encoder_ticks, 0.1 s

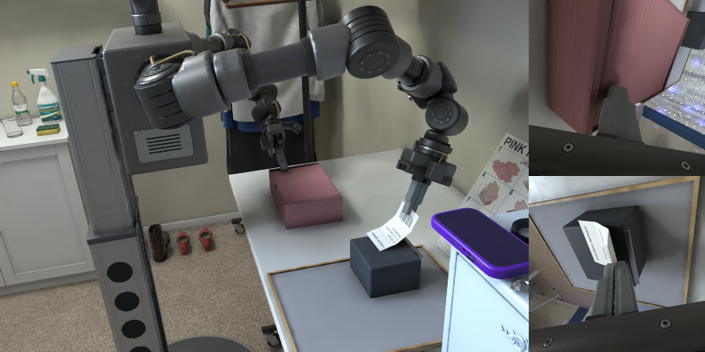R joints 104 14 -145 66 -78 46 -143, 533 -338 968, -45 -17 -88, 89 -2 -45, 0. L joints 80 52 -122 127 -12 -4 -38, 371 122 907, 4 -78 -63, -7 -63 78, 0. Torso joints 775. Base. Camera 68 -1186 1491, 17 90 -41, 97 -22 -8
3236,2202,397,2798,1160,2571,416,0,2963,2641,661,3491,1910,2002,1616,0,775,0,0,2048

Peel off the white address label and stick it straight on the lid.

3235,2159,394,2787,1171,2600,447,0,2965,2641,661,3491,1908,2001,1618,0,773,0,0,2048
